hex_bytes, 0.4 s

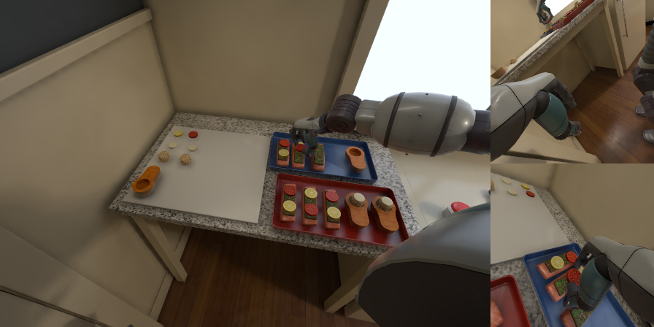R 213 569 627, 1 100 1, -42 -1 91, 19, tips 24 30 133, 25 85 135, 9 54 86. L -319 755 28, 4 100 7, -58 8 -81, 35, tips 22 -30 153, 30 -85 155, 6 -86 154. Base. Head -25 46. Camera 1542, 0 72 69, 100 0 0

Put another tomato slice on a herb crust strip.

7E9811967800800800DBA800800800800800800800800800800800800800800800B56800800800800800800800800800800800800800800
